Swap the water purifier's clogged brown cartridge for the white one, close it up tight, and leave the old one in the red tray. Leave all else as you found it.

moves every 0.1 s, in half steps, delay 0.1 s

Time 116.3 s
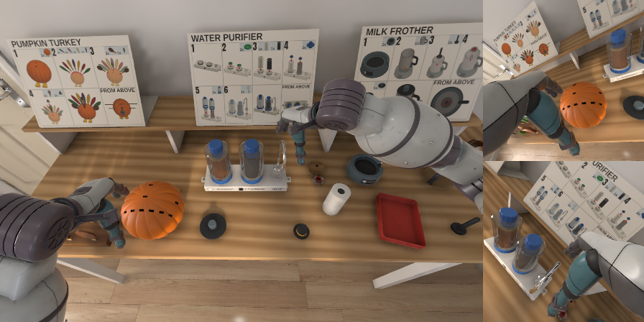C552 R534627368500600500471500596119t521486652i530630654m506630655e647615323 L417628310500600499530499405119t521514652i530370654m506370654e391641199

hold
R500486500t500503501i500497501m500496500 L511498511500516500500t500497501i500503501m500504500
R502468499t500507501i500493501m500493500 L525496527502540499500t500493501i500507501m500507500
R507448495500512500500t500510501i500490501m500490500 L536492544502562499500t500490501i500510501m500510500
R513434489500528500500t500510500i500490500m500490500e480466525 L545490556502580499500t500490500i500510500m500510500e501492558
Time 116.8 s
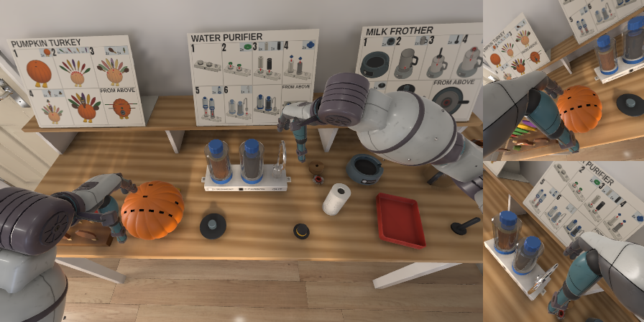C552 R535620367500600500474500597108t521494653i530621655m506623654e646613325 L422627315500600499503499400108t522506653i530379655m506377654e391639203

R532442471500546500500t500510500i500491500m500490500e498438524 L551490562502588499500t500490500i500509500m500510500e506494579
R557466448500560500500t500510500i500491500m500490500e525420514 L554490563502590499500t500490500i500509500m500510500e513492596
R565482441499558498500t500510500i500490500m500489500e538408505 L548488554502580499500t500490500i500510500m500511500e516490592
R554490452499546498500t500505500i500497500m500495500e539392502 L538488543501562497500t500489500i500510500m500511500e517490577
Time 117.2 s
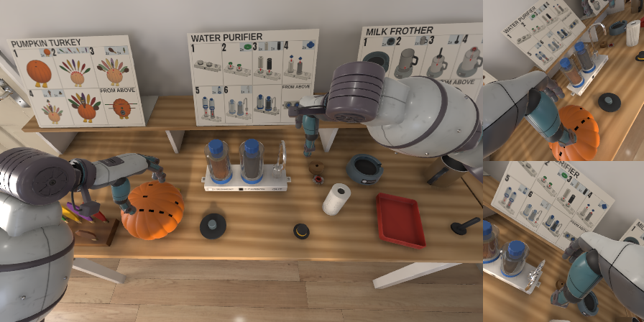C552 R545612358499600501513500599082t522507653i530609655m506609654e650597328 L433625328499600500442499418082t522493653i530391655m506391654e393637222

R543492462497538499500t500504500i500497500m500495500e536382499 L528492534499548498500t500497500i500501500m500501500e517492566
R540496465497534499500i500499500m500499500e528384494 L525496531500544500500t500487500i500507500m500504500
R540494465497534499500t500512500i500492500m500496500e526390490 L525496533500544500500t500499500i500502500
R542494465497536499500t500502500i500499500m500499500e519396488 L527494532500546500500t500499500i500503500m500504500
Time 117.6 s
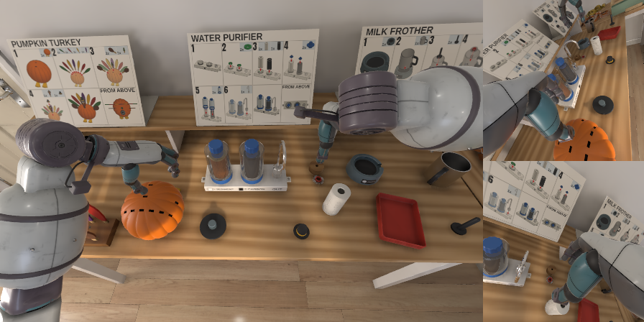C552 R554610350499600501539499592072t522513653i530605655m506605655e657573327 L439623335500600500417500444064t522483653i530399655m506397654e397635236

R542494465497536499500t500503500i500498500m500498500e512404487 L529494532500546500500t500492499i500506499m500504499
R542494465497536499500t500496500i500502500m500501500e509408484 L530494534500546500500t499500500i500501500m500501500
R546494459497538499500m500501500e509412479 L534494538500554500500t500502500i500499500e525468576
R551494455497544499500m500501500e510414475 L539492545500564500500e519446583
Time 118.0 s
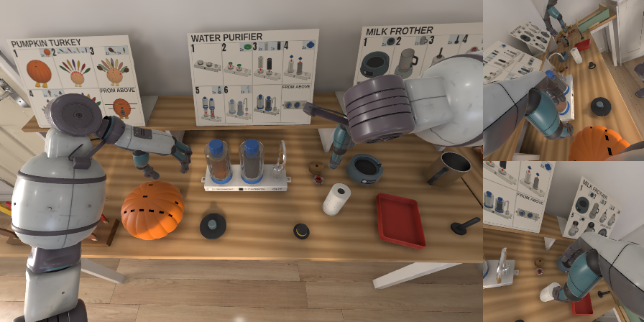C552 R563609341499600501563500578071t521513653i530604655m506605655e660553323 L446622342500600500402500479062t521483653i530400655m506399654e402630252

R553494454497546499500e507422474 L545492551498572501500e514424589
R550492457499542498500e508434476 L549486556501578502500e516400592
R543494462499536498500e507450478 L552488557501580502500e525390593
R529496474497526499500e505466485 L546486553501574502500e531392587
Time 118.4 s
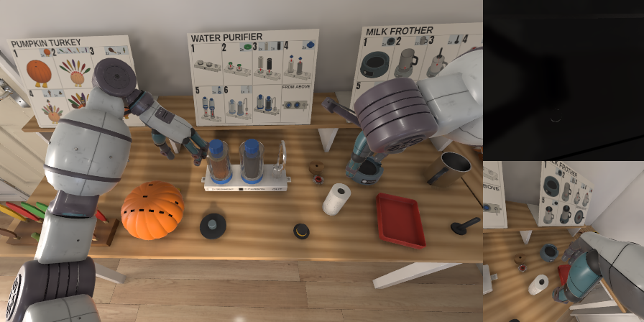C552 R574608332499600502584500555072t521512653i530604655m506605655e663539317 L456620354500600500407500536065t521484653i530399655m506399654e406610272

R518498485497516499500e501482491 L542490548500568500500e533390575
R511500489497510499500e500490496 L540492545500564500500e532376567
R506498493497506499500e500492496 L540490545503564501500e541360562
R505500496 L540494545503564501500e558358562
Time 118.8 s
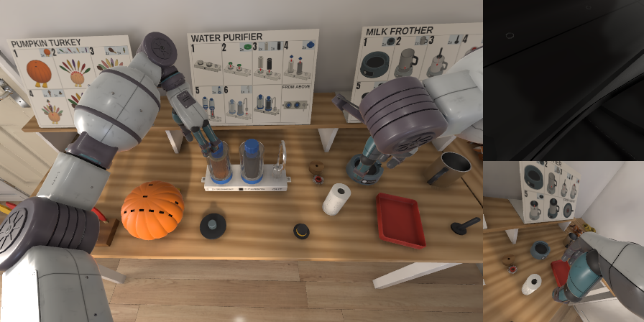C552 R577608330500600500588500547072t521512653i530604655m506605655e663537315 L465618364501600499436501577065t521484653i530399655m506399654e414584287

R504500499500502500500 L543498546503564501500e576364559
L544508548503564501500e592382557
L535516540501548502500e585418545
L519522523501522502500e550462524
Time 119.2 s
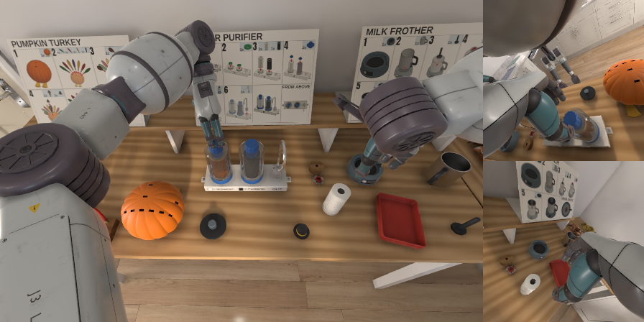C552 R577608329500600500589500546072t521512653i530604655m506605655e663536315 L473619373501600499473501596065t521484653i530399655m506399654e428563297

L507520508503506501500e518484508
L500514500e504488500
L497508499
hold
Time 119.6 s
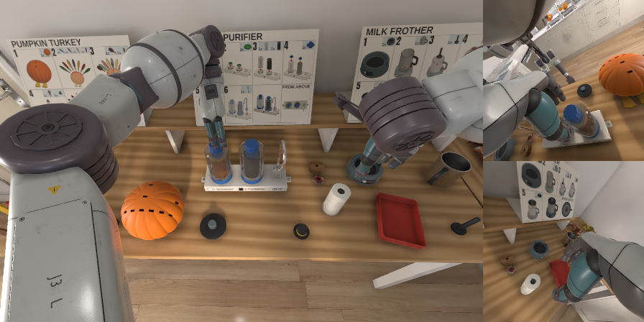C552 R577608329500600500589500546072t521512653i530604655m506605655e663536315 L474622375500600500478500598065t521484653i530399655m506399654e435557301

L503502501
hold
hold
L499502496
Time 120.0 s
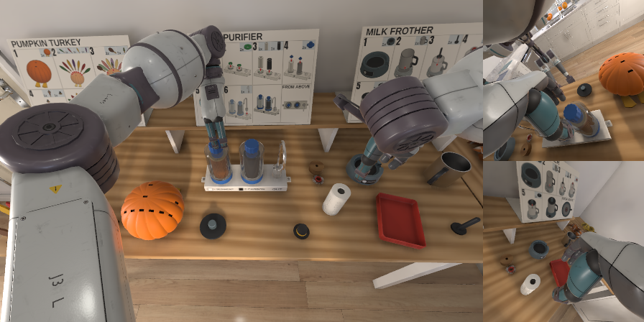C552 R577608329500600500589500546072t521512653i530604655m506605655e663536315 L474622375500600500478500598065t521484653i530399655m506399654e435557301

L498506494
L498508494
L500510494
L500510494
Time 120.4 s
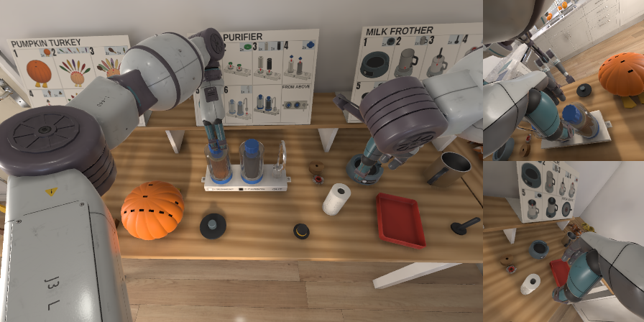C552 R577608329500600500589500546072t521512653i530604655m506605655e663536315 L474623374500600500478500598065t521484653i530399655m506399654e434557300

L500510494
L500508494
L500508494
L499510496
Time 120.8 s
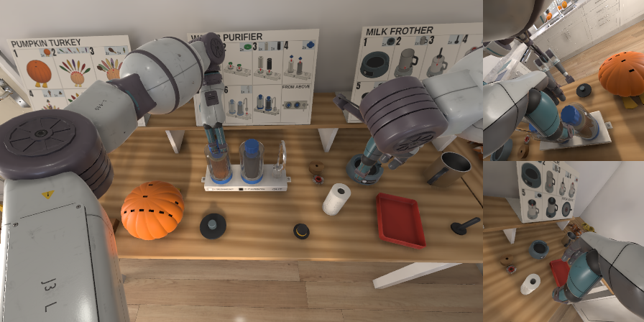C552 R577608329500600500589500546072t521512653i530604655m506605655e663536315 L474626373500600500478500598065t521484653i530399655m506399654e432558299

L500510500
R500500500 L500512500
L500512500e503498503
L500512500e503498501
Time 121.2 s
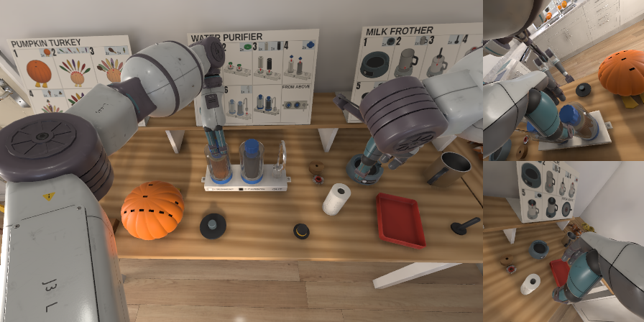C552 R577608329500600500589500546072t521512653i530604655m506605655e663536315 L474628372500600500478500598065t521484653i530399655m506399654e432560299

L500510500
L500512500
L500512500
L500512500
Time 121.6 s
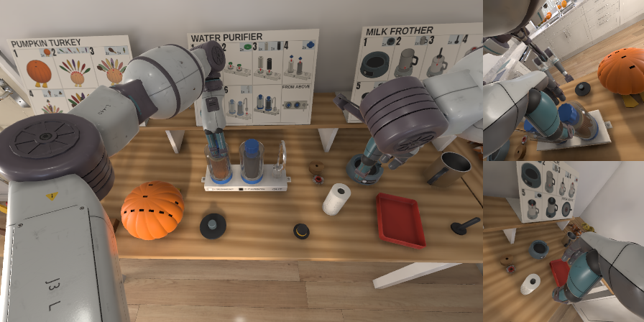C552 R577608329500600500589500546072t521512653i530604655m506605655e663536315 L474631372500600500478500598065t521484653i530399655m506399654e432560299

L500510500
L500510500
L500510500
L500512500
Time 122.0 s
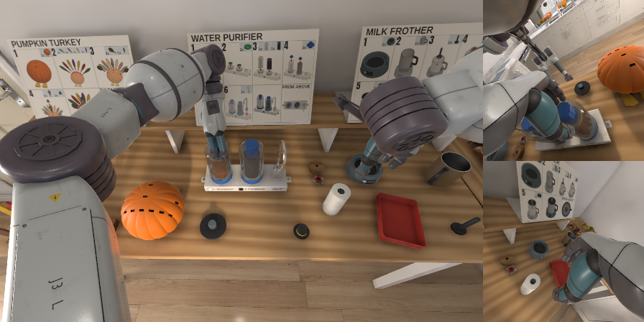C552 R577608329500600500589500546072t521512653i530604655m506605655e663536315 L474633372500600500478500598065t521485653i530399655m506399654e432562300

L500500500
hold
hold
hold
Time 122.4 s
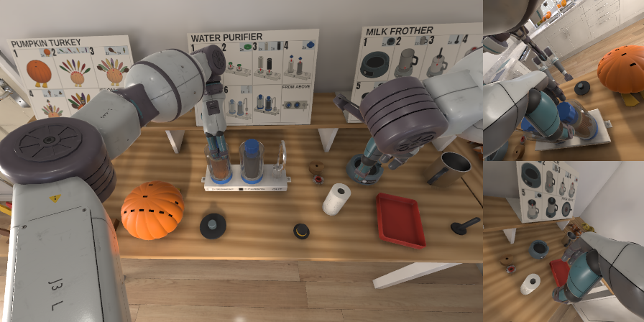C552 R577608329500600500589500546072t521512653i530604655m506605655e663536315 L474633372500600500478500598065t521485653i530399655m506399654e432562300

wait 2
L498494501
L498488501t500498500i500502500m500502500
L500490500t500494500i500505500m500505500
Lt500491500i500508500m500508500
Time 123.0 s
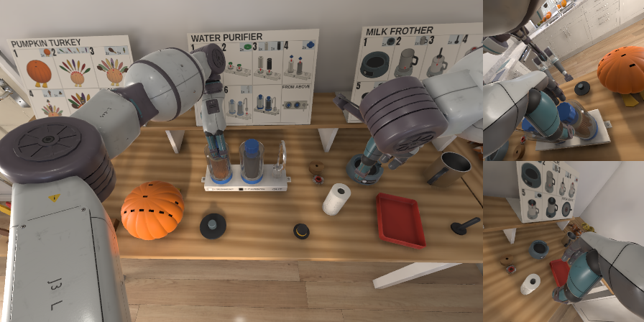C552 R577608329500600500589500546072t521512653i530604655m506605655e663536315 L474632372500600500478500598064t522484653i530400655m506400654e432561299

Lt500490500i500510500m500510500
Lt500490500i500511500m500511500
Lt500490500i500511500m500511500
Lt500503500i500503500m500510500
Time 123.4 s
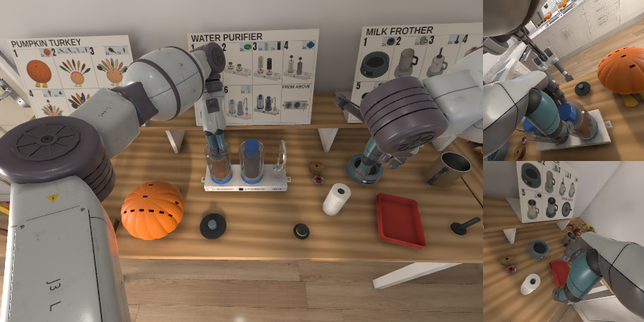C552 R577608329500600500589500546072t521512653i530604655m506605655e663536315 L474631372500600500478500598043t522475653i530411655m506411655e432561299

L500500500t501491498i500508498m500501499
Lt502478495i500515496m500502498
Lt503467491i500520494m500504497
Lt502469491
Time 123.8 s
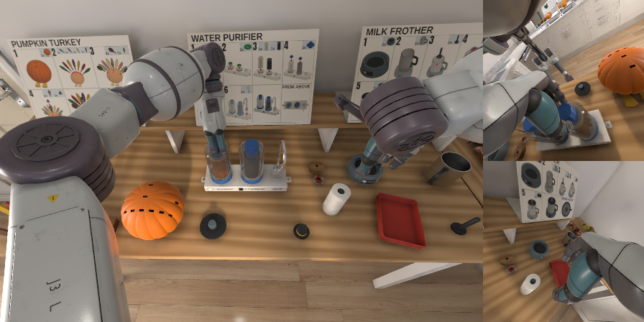C552 R577608329500600500589500546072t521512653i530604655m506605655e663536315 L474631372500600500478500597037t522473653i530413655m506417654e432561300

Lt502468490i499524493m500508497
Lt502468491
hold
hold
L500500500500484500500
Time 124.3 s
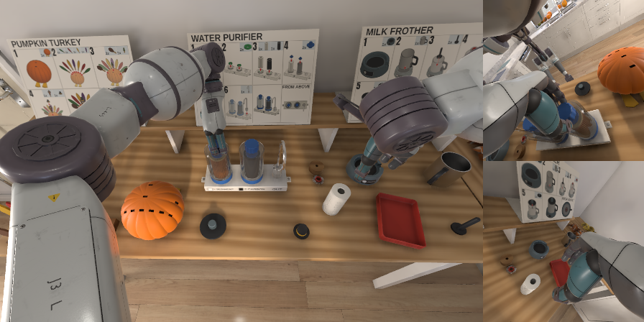C552 R577608329500600500589500546072t521512653i530604655m506605655e663536315 L474631372500600500478500597036t521472653i530413655m505418653e432561300

L500500500500464500500
L500498500500448500500e466504479
L501498502501434497500t508468491e453500473
L501498502501420497500
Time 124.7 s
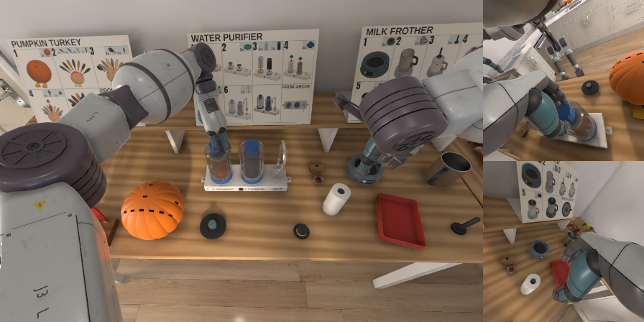C552 R577608329500600500589500546072t521512653i530604655m506605655e663536315 L473631372499600500450500587036t515472653i531414655m505416654e428562297

L501498504501408497500t512468491e424498446
L499498503501404497500
L498498501501404497500e417484427
L497496499501404497500
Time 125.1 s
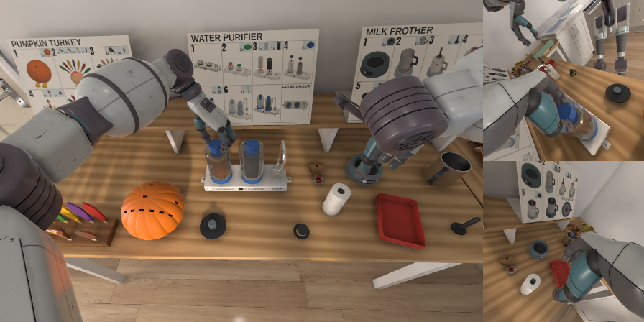C552 R577608329500600500589500546072t521512653i530604655m506605655e663536315 L473631373498600499407499536036t521472653i530414655m505418653e414562287

L497496499503404497500e428466423
L497496499503408497500
L497496499503412497500m501506498e456442435
L499496498503422497500
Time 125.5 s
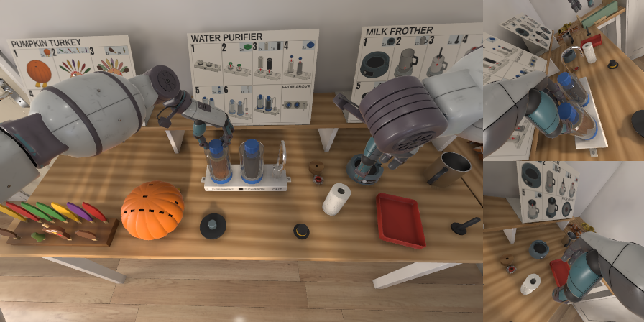C552 R577608329500600500589500546072t521512653i530604655m506605655e663537315 L473631373499600498409498459036t521472653i530413655m505418653e398551270

L501496497503432497500e495418464
L501496497504438499500
L503496497502448499500
L503496497502462499500
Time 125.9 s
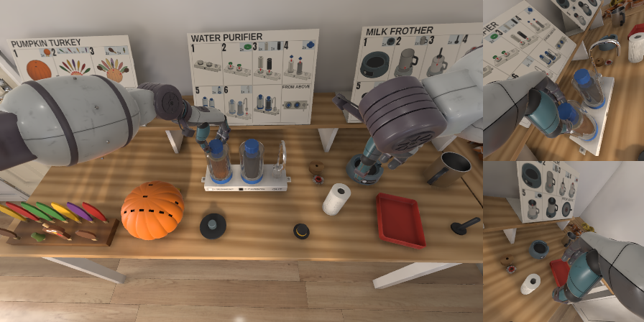C552 R577608329500600500589500546072t521512653i530604655m506605655e663536315 L472631373500600499437499422036t521472653i530413655m506418654e401532265

L506496498502468499500e549414505
L506498498502470499500
L506498498501470502500
L505498496501470502500e569422512
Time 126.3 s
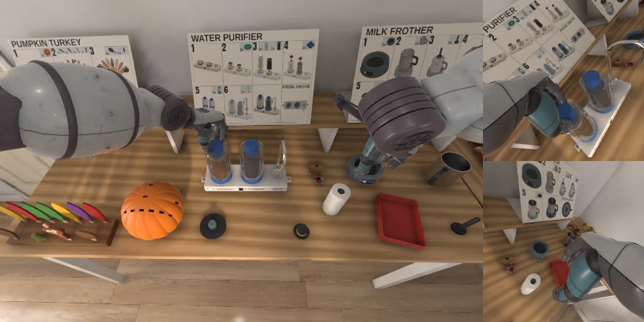C552 R577608329500600500589500546072t521512653i530604655m506605655e663536315 L472631373501600499458500409036t520472653i530413655m506417654e413515267

L506498498501468502500e541456508
L505498496500466500500e519482504
L505498496500466500500e498504501
L506498498501464502500e480524499
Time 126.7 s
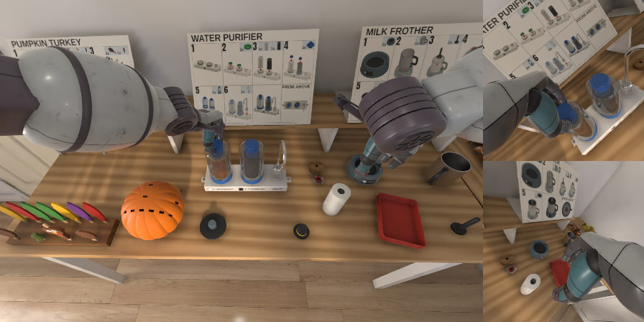C552 R577608329500600500589500546072t521512653i530604655m506605655e663536315 L472631373501600499482499402036t519472653i530413655m506417654e417510268

L506498498501464502500t510468491i499524493m500508498e472534500
L506498498500458500500e472544506
L506498498500440500500
L506498498500422500500
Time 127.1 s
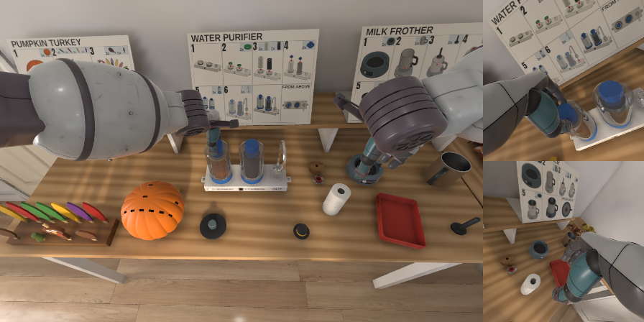C552 R577608329500600500589500546072t521512653i530604655m506605655e663536315 L472631372501600499517499402036t521472653i529413655m505418654e413517269

L507498497501414502500e533524547
L508498499499412503500e512568553
L506498500498408501500e521574561
L506500500498406501500t503469491i500524493m501508497
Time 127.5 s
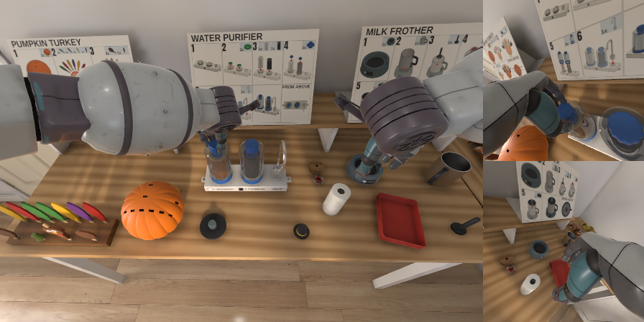C552 R577608329500600500589500546072t521512653i530604655m506605655e663536315 L472631372502600501575499434036t522472653i529413655m505418654e417528279

L508500499497404503500
L507500502496404501500e575518561
L507500502496404501500
L506500500496406501500e570520550
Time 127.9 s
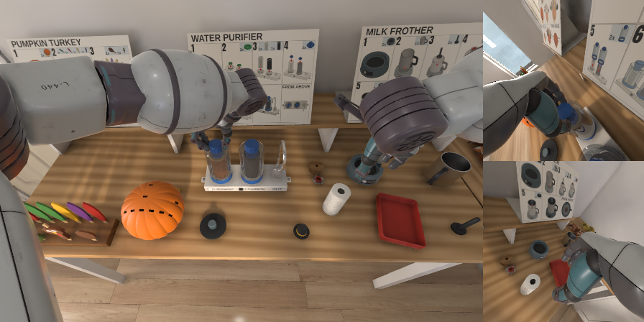C552 R577608329500600500589500546072t521512653i530604655m506605655e663536315 L472631372501600501600499491036t520471653i530413655m505417654e427531289

L504500500497406499500e563518542
L504500500497408499500
L504500500497440499500
hold
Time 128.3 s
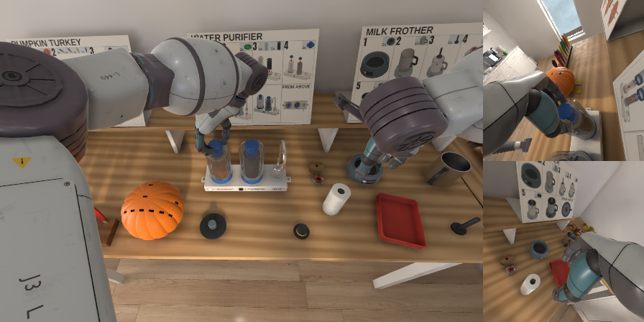C552 R577608329500600500589500546072t521512653i530604655m506605655e663536315 L473631372500600501583500555036t520471653i530413655m505417654e439536298

L502500499498498501500
Lt506468491
hold
L502500499499500498500t504474493i500519495m501507498
